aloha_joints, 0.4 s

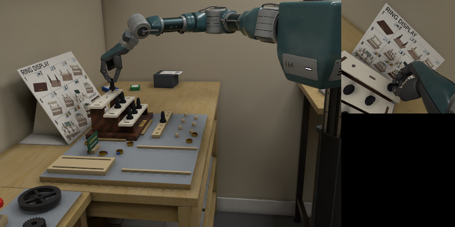R joints 100 91 -100 97 -117 59 -137, 497 -549 188, 3 -3 -100, 86 -51 4, 4, tips 15 37 124, 24 55 126, 6 56 125, -10 43 56, -22 42 51. Torso joints 742. Base. Camera 782 802 478, -34 -89 -30, -93 37 -4
[1.752, 1.596, -1.751, 1.685, -2.040, 1.037, -2.388, 0.04, 0.015, 0.037, 0.124, 0.024, 0.055, 0.126, 0.006, 0.056, 0.125, -0.010, 0.043, 0.056, -0.022, 0.042, 0.051, 0.742, 0.000, 0.000, 0.000]

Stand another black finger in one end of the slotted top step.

[1.745, 1.601, -1.755, 1.678, -2.034, 1.013, -2.390, 0.00, 0.017, 0.047, 0.121, 0.022, 0.048, 0.123, 0.006, 0.052, 0.123, -0.010, 0.042, 0.056, -0.021, 0.041, 0.052, 0.742, 0.000, 0.000, 0.000]
